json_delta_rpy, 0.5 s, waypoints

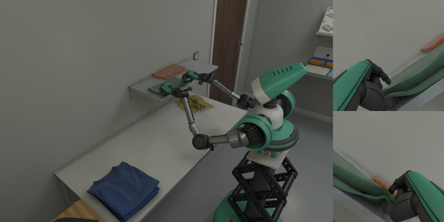R 734 -104 386, 71 9 -70, 69 9 71, 0, tips 16 37 122, 17 61 123, 6 43 71, -10 40 64, -21 40 57. L 737 145 389, 71 -10 -70, -69 10 -72, 16, tips 15 -25 124, 15 -69 126, 6 -44 74, -10 -40 66, -21 -39 60. Base. Camera -269 1285 1170, 55 -64 -53, -77 -64 -2

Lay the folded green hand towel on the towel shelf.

{"right": {"position": {"x": -1.9, "y": 0.3, "z": 2.5}, "rotation": {"roll": 0.0, "pitch": -0.1, "yaw": 0.0}, "grip": 0.01, "thumb": {"thumb_x": -0.1, "thumb_y": -0.3, "thumb_z": 1.1}, "index": {"index_x": -1.1, "index_y": 1.7, "index_z": 1.1}, "middle": {"middle_x": 0.1, "middle_y": 1.1, "middle_z": -4.1}, "ring": {"ring_x": -0.9, "ring_y": 0.8, "ring_z": -4.1}, "little": {"little_x": -0.3, "little_y": 1.1, "little_z": -3.2}}, "left": {"position": {"x": -1.9, "y": 0.0, "z": 2.3}, "thumb": {"thumb_x": 0.0, "thumb_y": -0.5, "thumb_z": 0.1}, "index": {"index_x": 0.0, "index_y": -0.1, "index_z": -0.2}, "middle": {"middle_x": -0.1, "middle_y": -0.2, "middle_z": 0.0}, "ring": {"ring_x": 0.0, "ring_y": 0.5, "ring_z": 0.3}, "little": {"little_x": 0.6, "little_y": -0.2, "little_z": -0.7}}, "base": {"forward": 0.1, "left": 0.0, "turn_left": 0.0}}
